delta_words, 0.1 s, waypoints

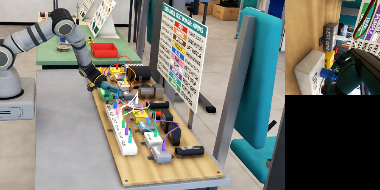R -69 681 1520, 24 62 -75, 97 -6 25, 13, tips 13 20 91, 15 54 92, 6 37 54. Base. Camera 1542, 3 38 92, 100 -7 0

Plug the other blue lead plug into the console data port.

R left 18 up 51 away 41 tipaway 0 open 3t500499499i499504500m500500507 B500501500
